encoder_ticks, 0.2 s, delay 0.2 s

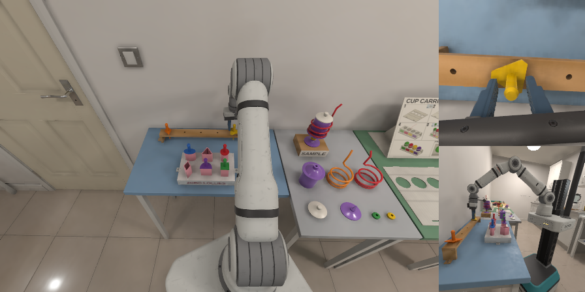R joints 24 51 80 0 49 -7, 644 -266 92, 0 0 -100, 31 95 0, 38. Torso joints 518. Base. Head -25 48. Camera -4 117 768, 61 -28 -74, -42 -91 0
2326,2631,2953,2046,2605,1973,38,518,0,0,2048,1767,2589

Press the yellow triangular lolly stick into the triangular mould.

2326,2635,2957,2046,2594,1974,8,518,0,0,2048,1769,2589
